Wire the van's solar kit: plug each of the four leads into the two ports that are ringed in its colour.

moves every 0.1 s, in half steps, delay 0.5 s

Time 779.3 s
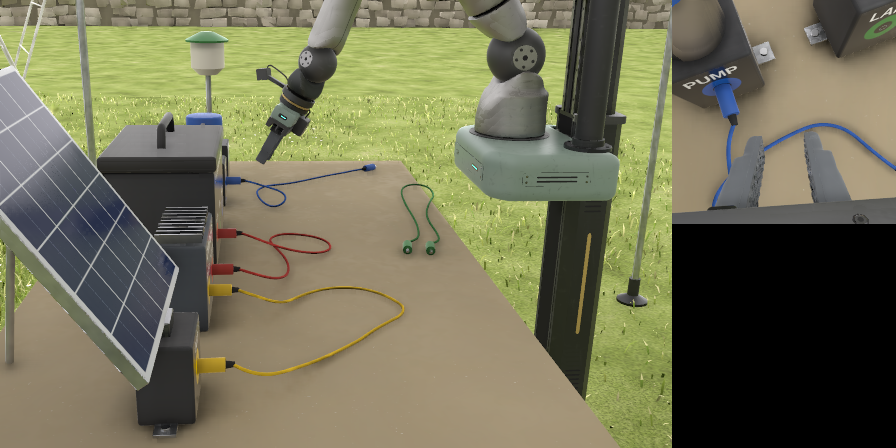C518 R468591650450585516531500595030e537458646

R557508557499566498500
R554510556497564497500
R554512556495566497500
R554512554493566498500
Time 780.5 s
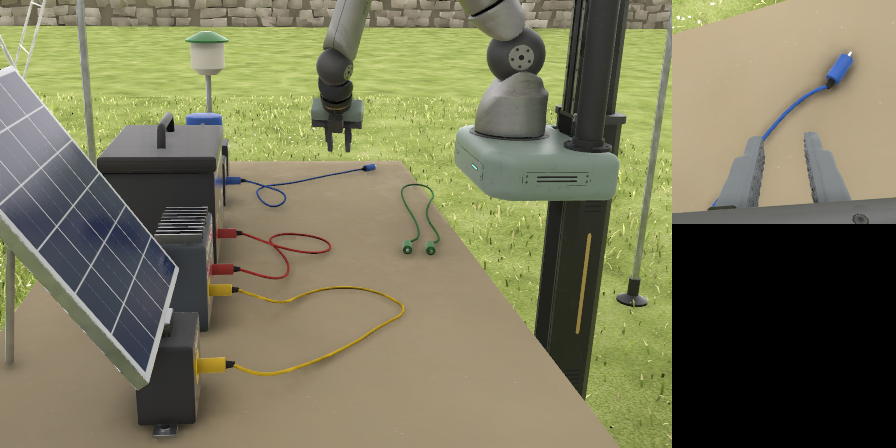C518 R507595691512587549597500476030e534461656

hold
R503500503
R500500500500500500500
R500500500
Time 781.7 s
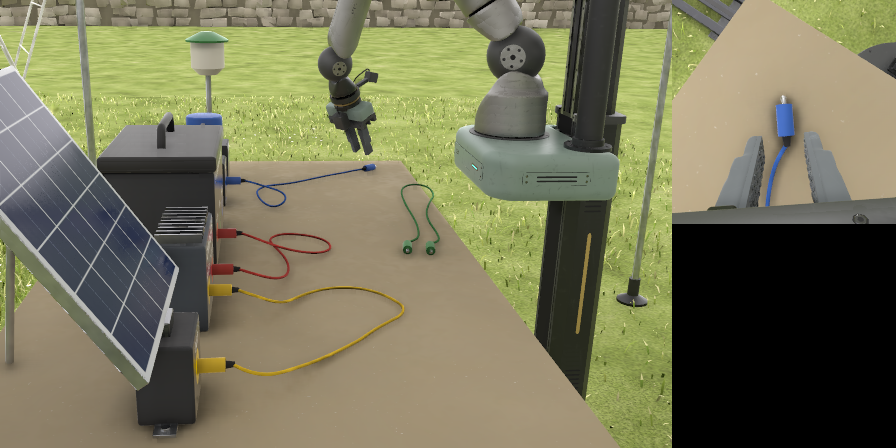C518 R519600703530591529570500429030e534464671

R503516505
hold
R502502499
R500500500500500500470
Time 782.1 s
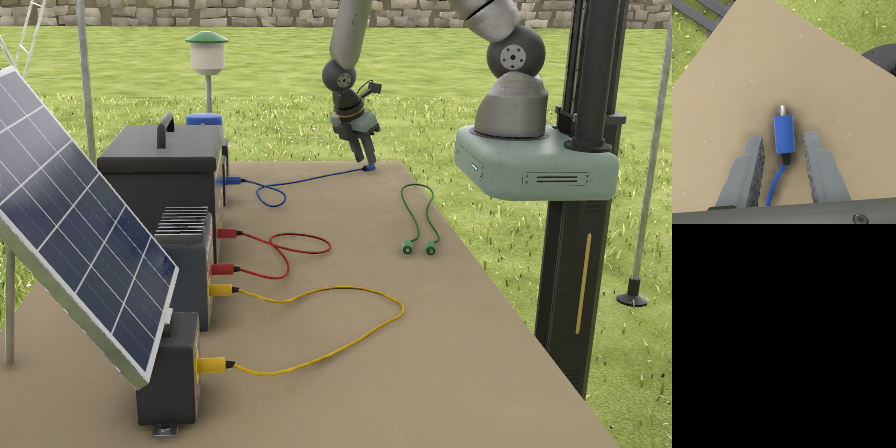C518 R522607705530591529570500429030e529469672

hold
hold
hold
hold
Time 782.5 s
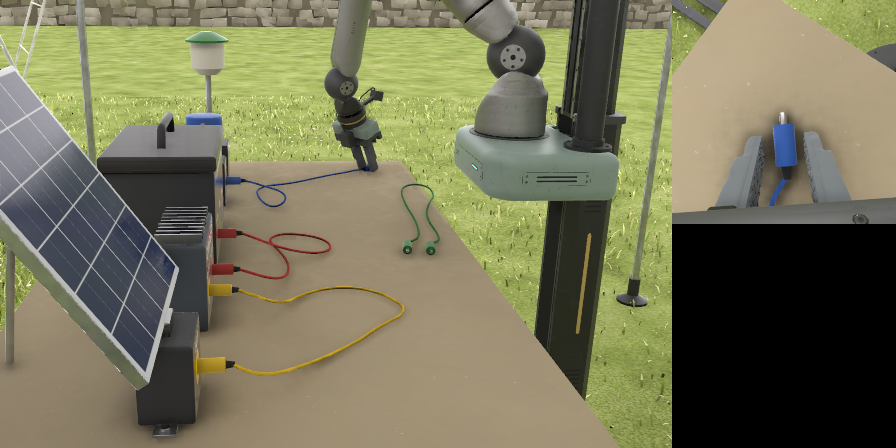C518 R523610706530591529570500429030e527470673

hold
R500484500
R498468494500498500500
R489456474500484500500
R476452448500468500500
R466460424502454499500e524466434
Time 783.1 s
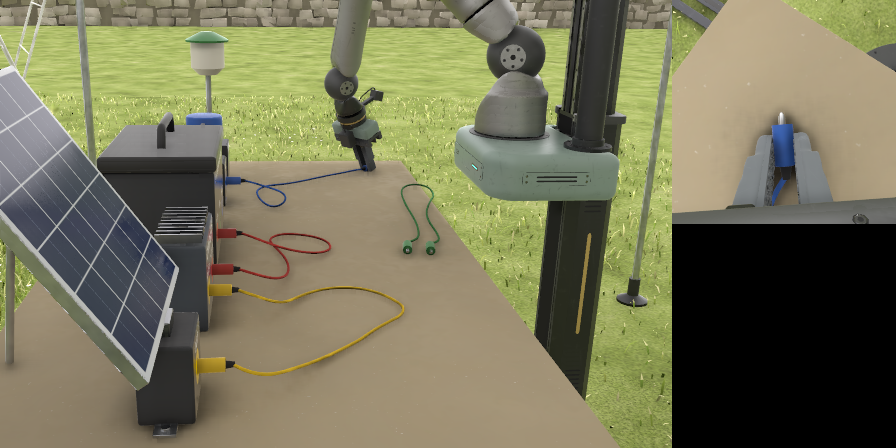C518 R523610706530591529570500429014e527470673

R461474413500446500500e514476428
R457482406500442500500e514482434
R457482406500442500500e516484444
R457484406500442500500e517486448
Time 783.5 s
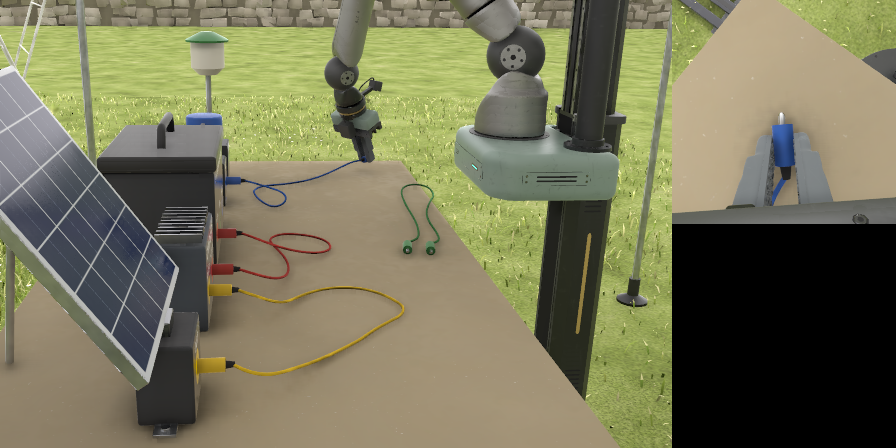C518 R520601700526591533579500438014e534463668

R456484404500440500500
R456486404500440500500
R454488405498440501500
R454492403498440501500
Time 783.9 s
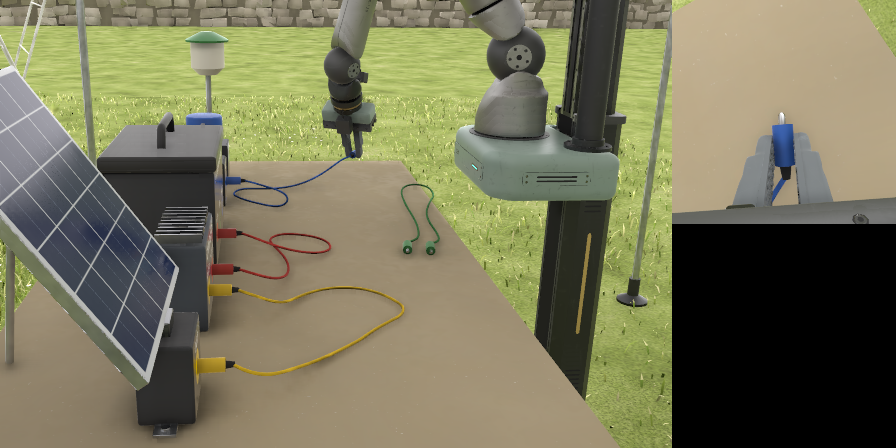C518 R511596680510590542597500477014e537458653

R455494400500438500500
R455496400500438500500
R453498401500438500500
R453502401500438500500
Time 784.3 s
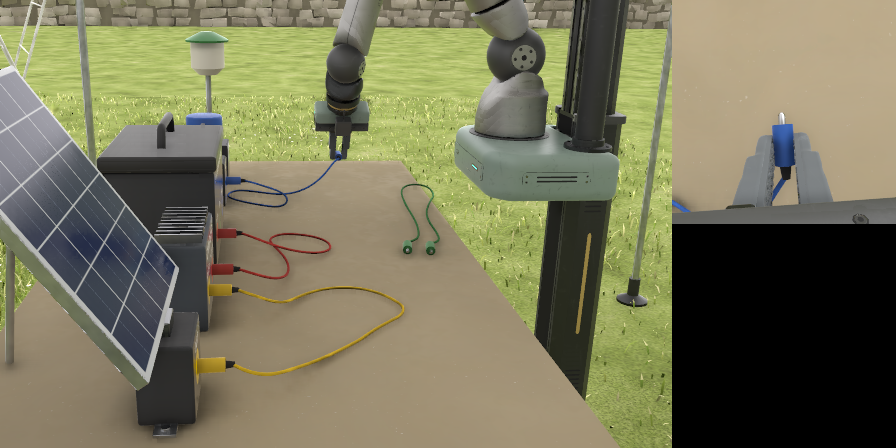C518 R501593658490591541597500523014e541456644

R454504398498438501500
R454508398498438501500
R454508398500436500500
R453508399500436500500
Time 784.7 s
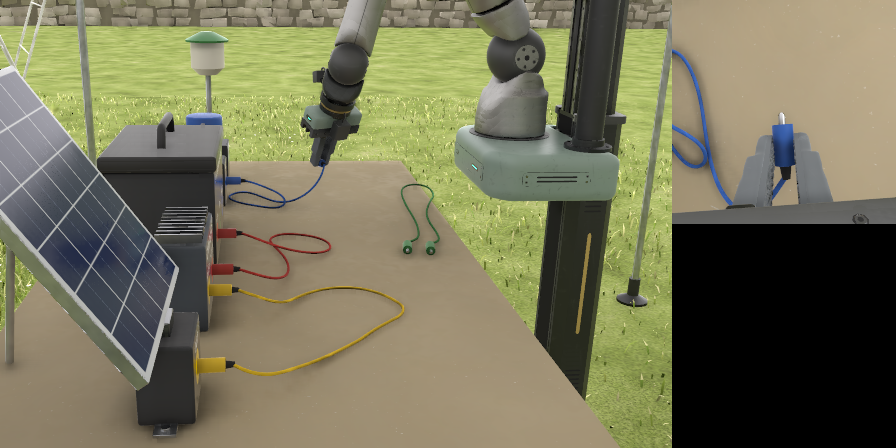C518 R491592636473590533576500565014e541457637

R453510401498438501500
R456518410498446501500
R457522424500454500500
R467526455500472500500
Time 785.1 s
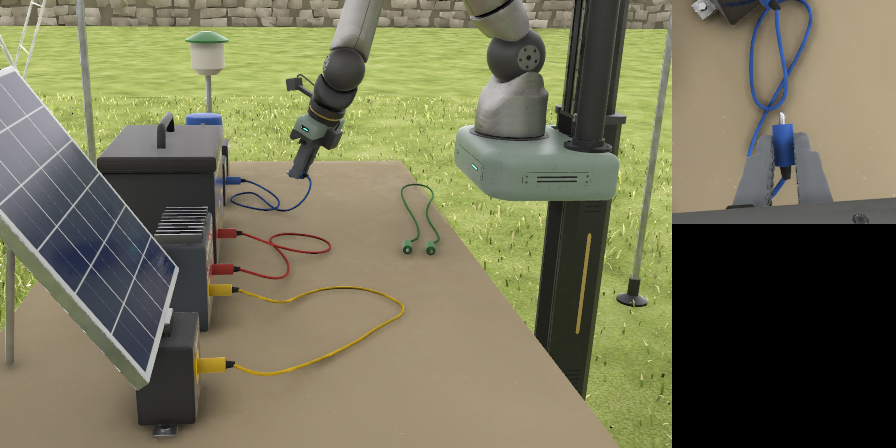C518 R481593613461591516536499593014e537461632

R477526483498490501500
R488516495
hold
hold
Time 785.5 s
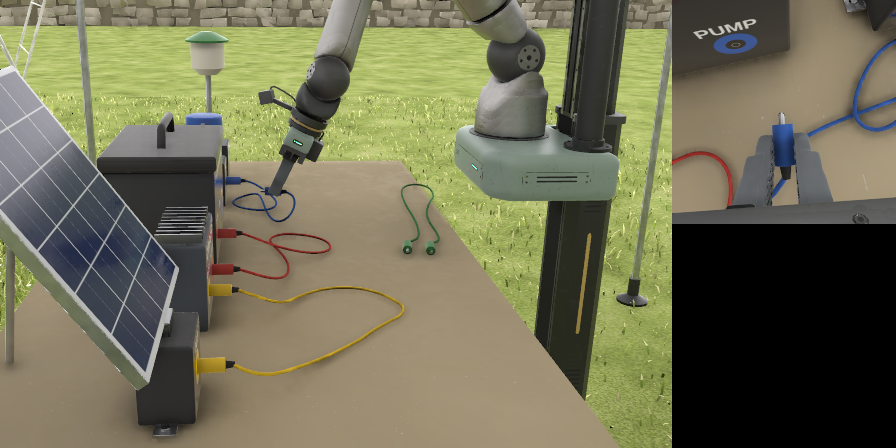C518 R471597594458591499495499600014e530467629

hold
R488500501
R477500500
R462500498
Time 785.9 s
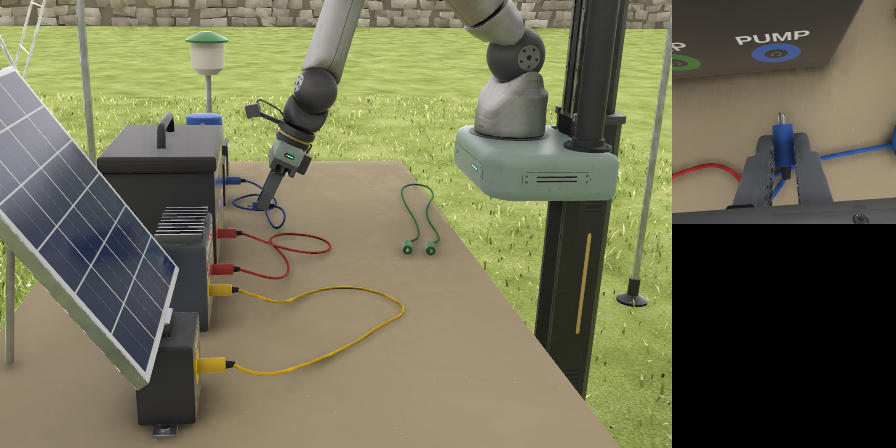C518 R468601591458591496490500600014e526471628

R455500495
R458500497
R468498496
R472496497501500502500
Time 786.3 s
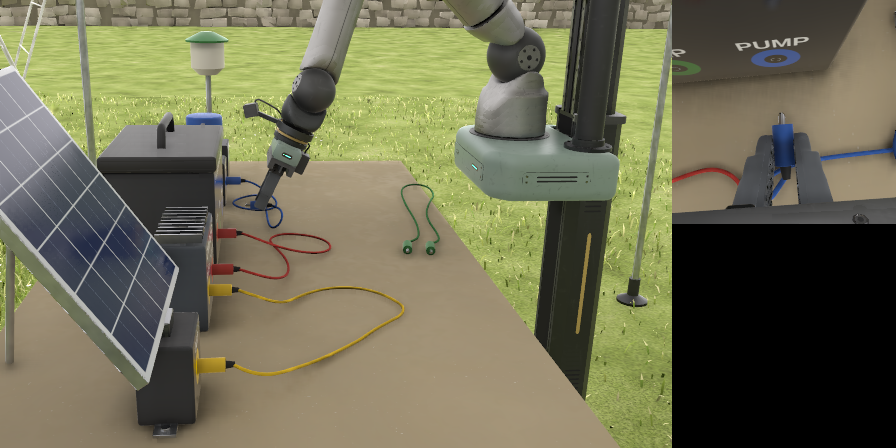C518 R466601591458591496491500600014e525472629

R477496498
R473496499
R469494500499500504500
hold
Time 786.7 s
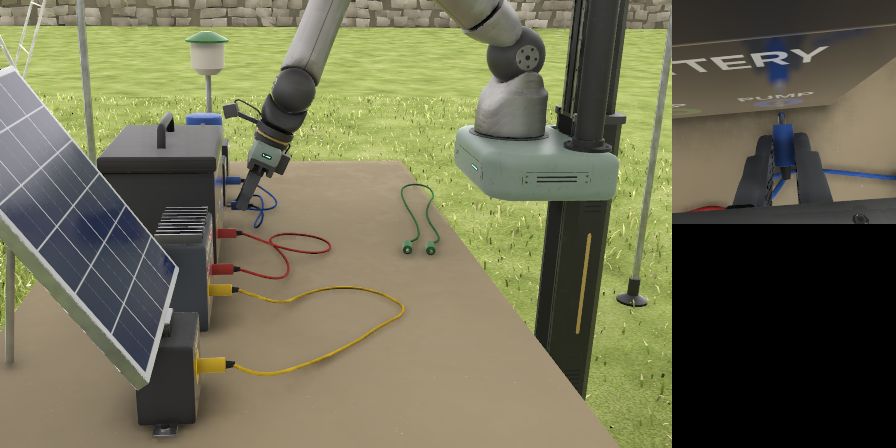C518 R457601590458591496491500600014e521476631

hold
R484496500
R488498501
R494498502499500504500
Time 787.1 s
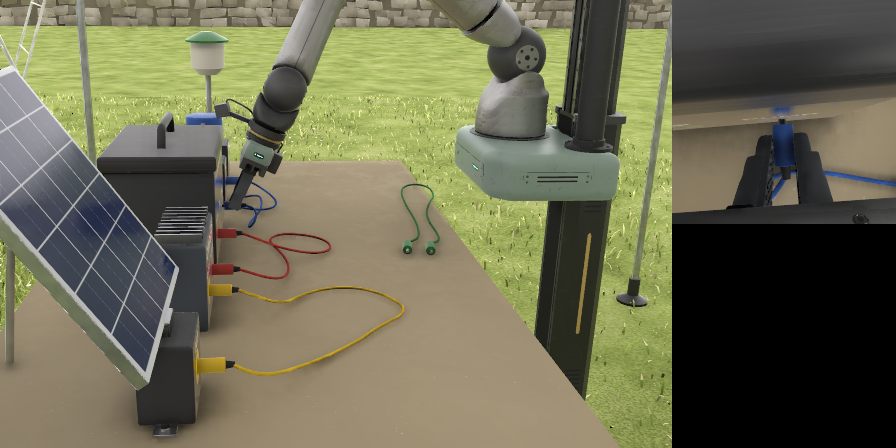C518 R455600590460591496490500600014e519478633

R499500502
hold
R501500502
hold
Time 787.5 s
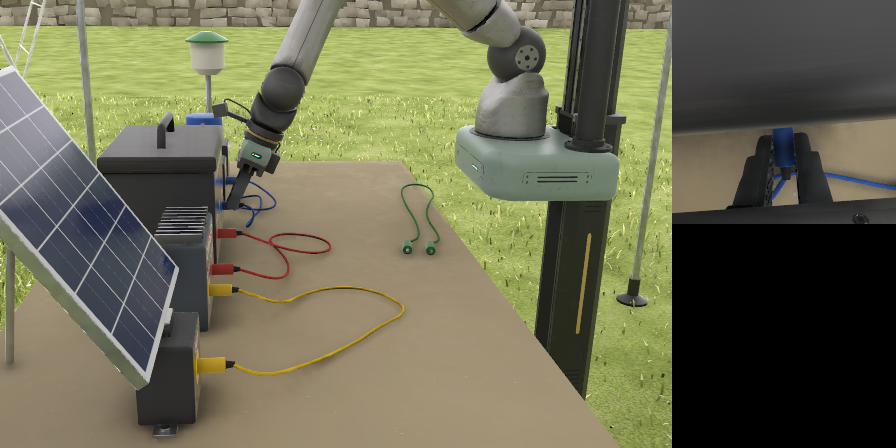C518 R454601590459591496490500600014e519477633

hold
R501500502500500500516
hold
hold
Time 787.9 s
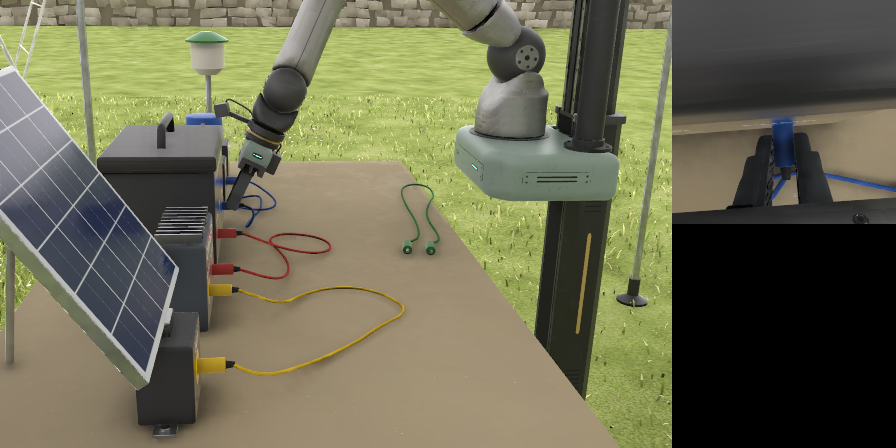C518 R454601590458591496490500599014e520477632

hold
R504492499
R510480499e515484500
R529468499500494500500e526468504
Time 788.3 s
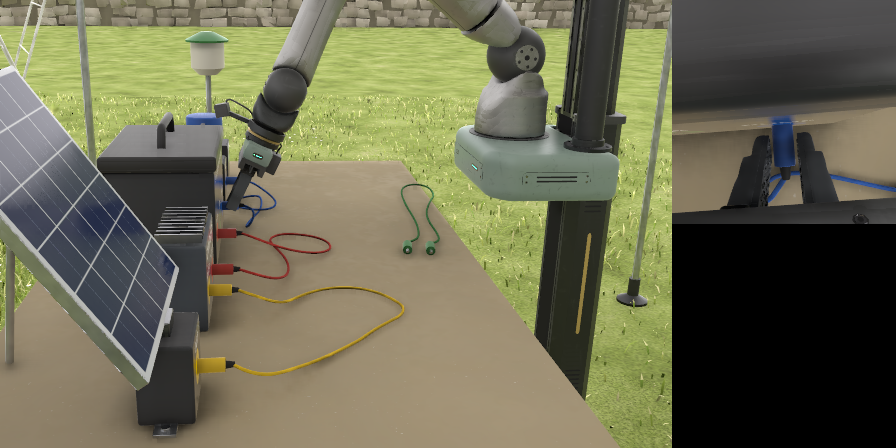C518 R454601590458590496490500599030e520477632

R554458492500482500500e538454511
R575462484500468500500e546450511
R591478476502454499500
R600490471502448499500
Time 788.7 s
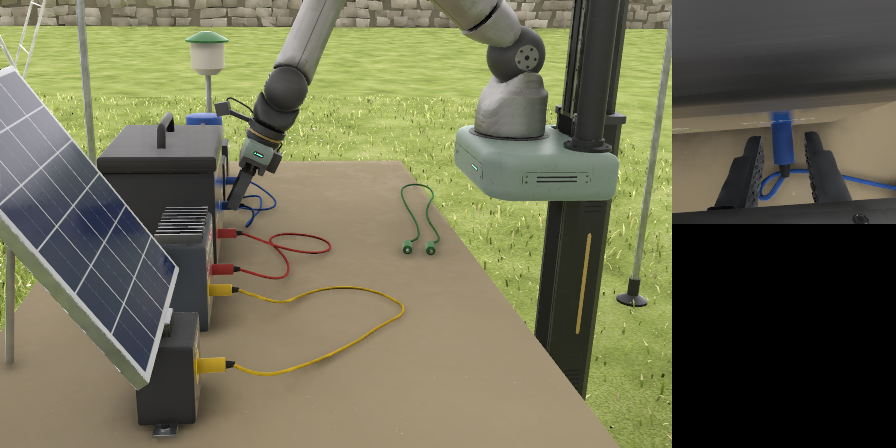C518 R456599590458590496490500600030e521475632

R603494469499446498500
R603498469499444498500
R602506471500444500500
R602512473500444500500
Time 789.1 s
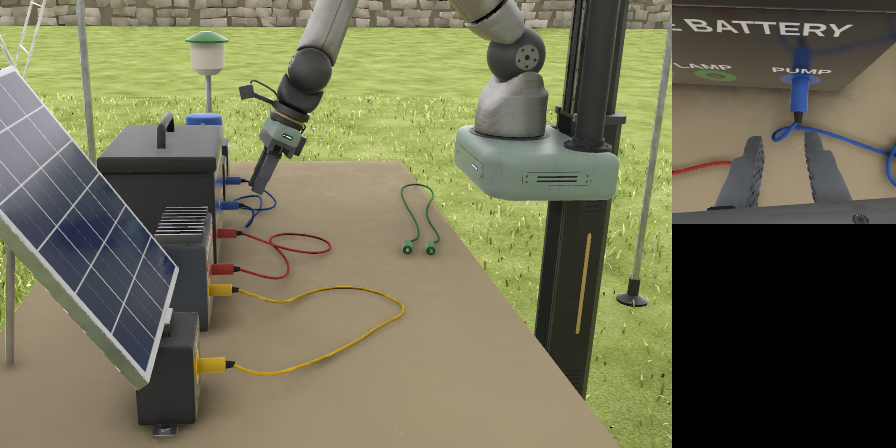C518 R471591587460590486467500594030e531465634

R602514471499446498500
R603516469499446498500
R601522469500444500500e473522513
R596522473500448500500e470524504
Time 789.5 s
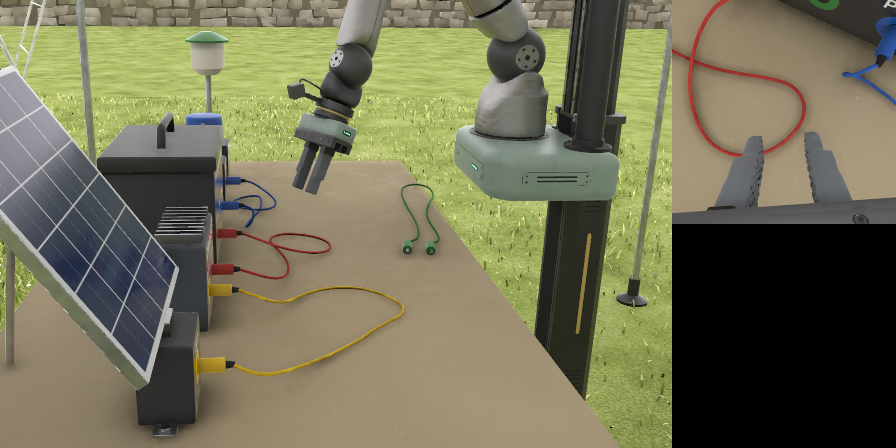C518 R494591580469591471431499572030e537460637

R590522474499452498500e475522492
R571518479499460498500e480520487
R546514488500474500500
R527506493500486500500
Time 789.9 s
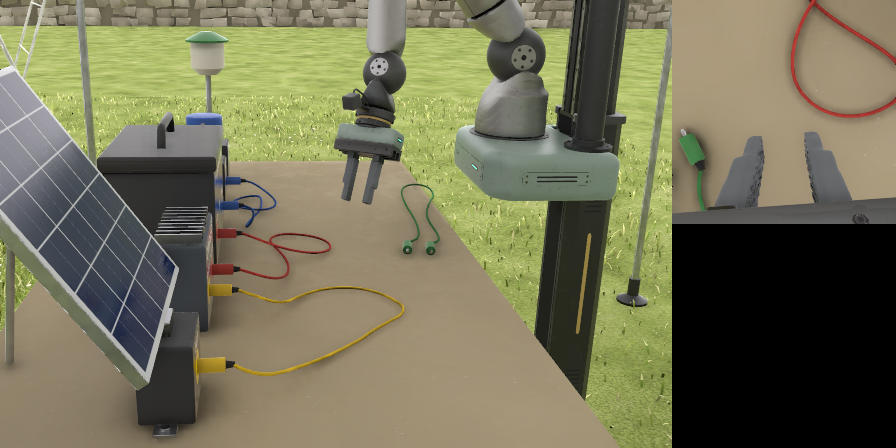C518 R517594574484591461407499538030e532463641

hold
hold
hold
hold
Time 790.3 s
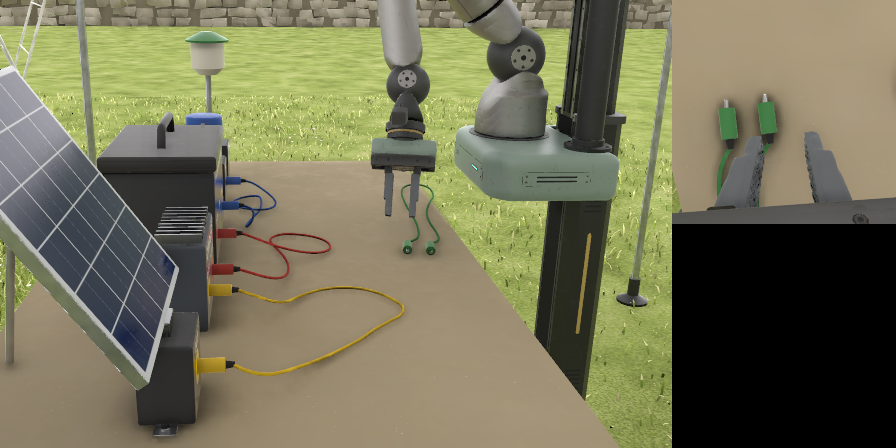C518 R533598569496591458400500509030e528467639

R499508496
R500516492
R498528486
R499536482
R499536482
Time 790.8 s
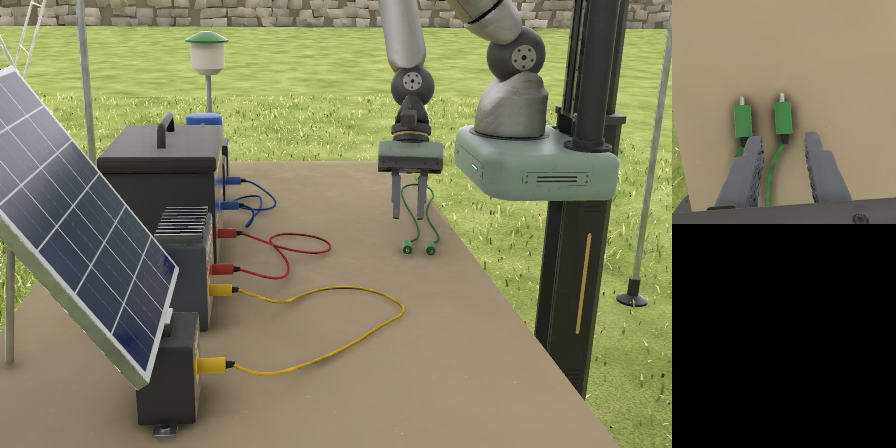C518 R534599569497591458400500507030e528467639

R498530486
R500524492
R498518494
hold
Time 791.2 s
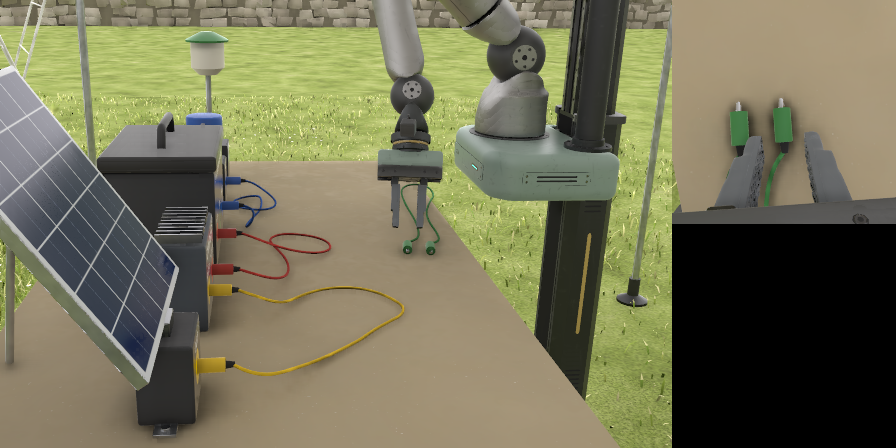C518 R534604566497591458400500507030e522473636

hold
R502500499500502500470
hold
R500500500
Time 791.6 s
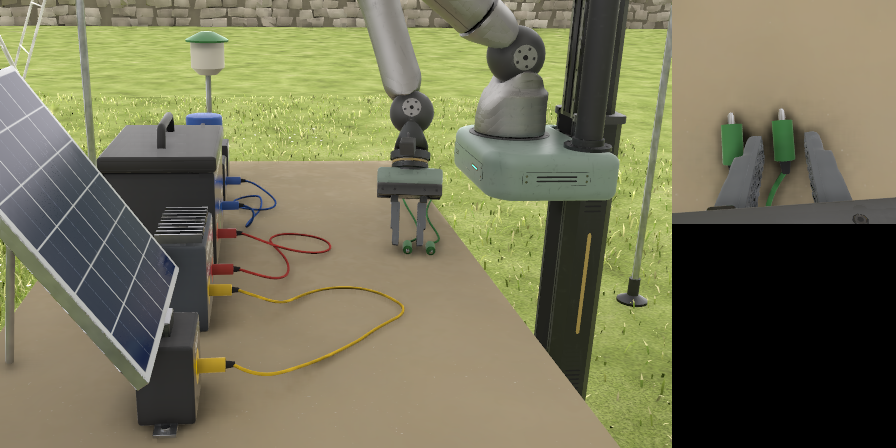C518 R533610564497591458400500507030e518480633

hold
hold
hold
R500482500
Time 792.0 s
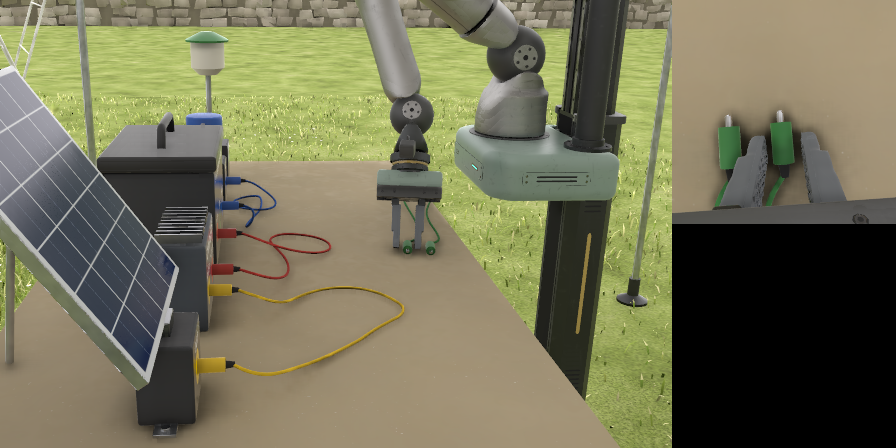C518 R533610564497591458400500508015e517480633

R494464502500502500500
R472450503500518500500
R444442507500538500500e552442515
R422446510500554500500
R408460512500562500500
R402472513500564500500
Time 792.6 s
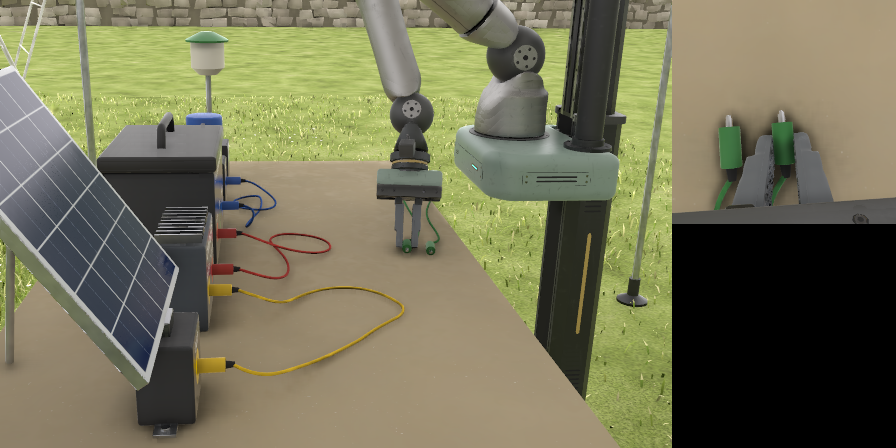C518 R533607564497591458400500508015e521475633

R400478514500566500500e525484477
R402486513501566502500e508498477
R402496513501566502500e492514477
R402508513500566500500e476526479
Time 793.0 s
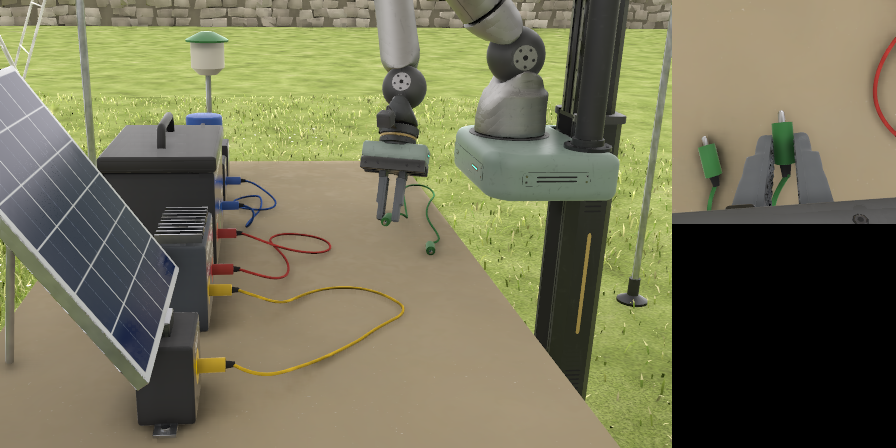C518 R520596566484591461408500539015e532464634

R404514513500564500500
R408522512500558500500
R418530509501550502500
R442532507501532502500
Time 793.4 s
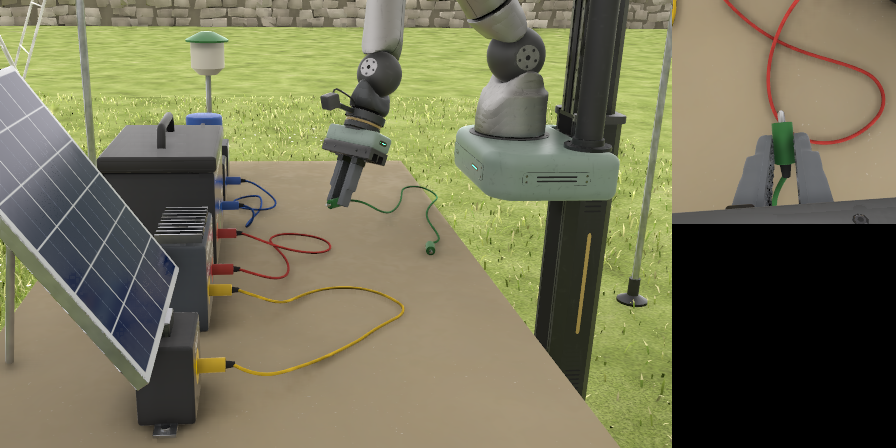C518 R498592568467591474438500579015e534464630

R469528502
R487516499500502500500
hold
hold
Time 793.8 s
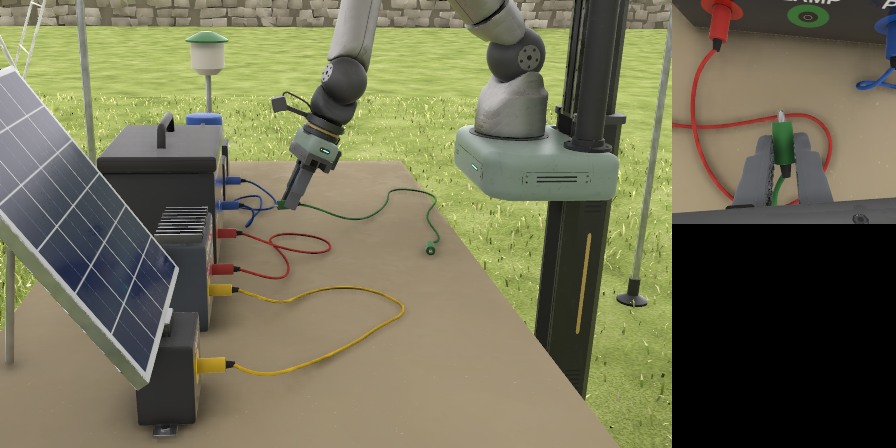C518 R477596571459591492481500598015e526473625

hold
R489500499
R475500498
R462500498
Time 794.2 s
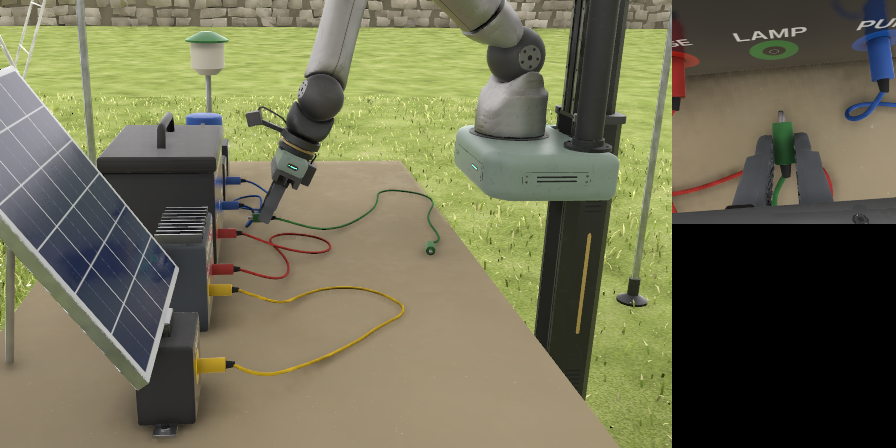C518 R470601571458591496490500600015e522477623

R453500496
R458498497
R468500496
R474498496499500502500
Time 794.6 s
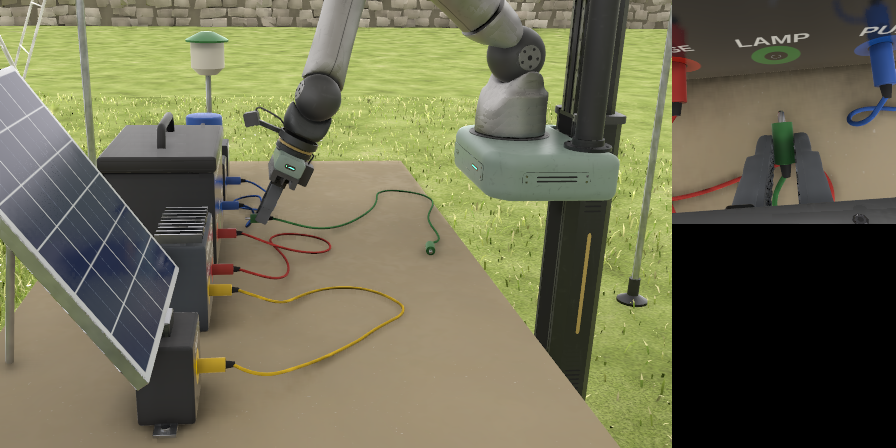C518 R468601571458591496490500600015e521478624

R477496498
R475494498
R470494497499500504500
R475494498
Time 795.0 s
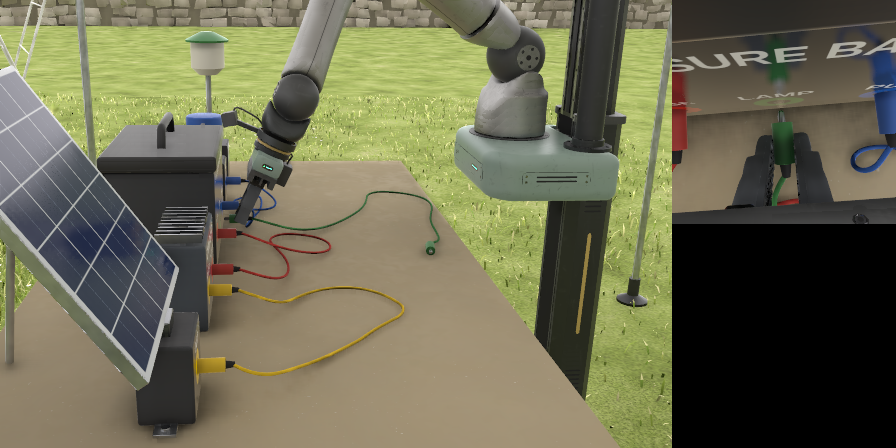C518 R459601570458591496490500600015e518482626

hold
R483494498
R489496499
R494498500499500504500
